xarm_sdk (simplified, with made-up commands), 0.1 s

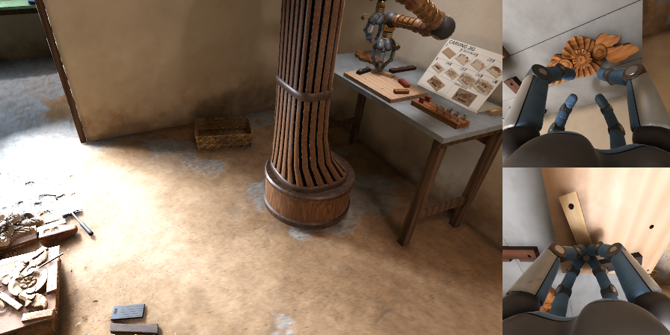R 509 122 72, 0 0 -100, -72 70 0, 11, tips 0 -14 179, 15 0 179, 0 16 179, -16 0 178. L 686 435 142, 0 0 -100, -44 90 0, 62, tips 0 41 179, 41 0 179, 0 -41 179, -41 0 178. Base. Camera -1059 -1568 808, 31 75 -58, 93 -37 1
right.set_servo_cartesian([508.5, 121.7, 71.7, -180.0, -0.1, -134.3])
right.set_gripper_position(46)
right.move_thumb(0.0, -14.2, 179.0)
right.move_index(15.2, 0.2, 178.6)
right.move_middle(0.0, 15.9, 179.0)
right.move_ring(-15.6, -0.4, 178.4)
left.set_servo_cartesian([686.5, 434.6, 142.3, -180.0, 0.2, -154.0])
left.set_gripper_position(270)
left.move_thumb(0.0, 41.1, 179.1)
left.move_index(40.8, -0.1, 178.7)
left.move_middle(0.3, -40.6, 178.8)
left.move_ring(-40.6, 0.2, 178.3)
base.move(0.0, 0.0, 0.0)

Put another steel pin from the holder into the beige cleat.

right.set_servo_cartesian([509.2, 121.8, 62.9, -180.0, 0.2, -134.3])
right.set_gripper_position(0)
right.move_thumb(0.0, -7.6, 175.1)
right.move_index(6.7, 0.1, 173.9)
right.move_middle(0.0, 6.1, 174.2)
right.move_ring(-7.1, -0.4, 173.8)
left.set_gripper_position(271)
left.move_thumb(0.0, 41.2, 179.1)
left.move_index(40.9, -0.1, 178.6)
left.move_middle(0.9, -41.0, 178.8)
left.move_ring(-40.3, 0.3, 178.2)
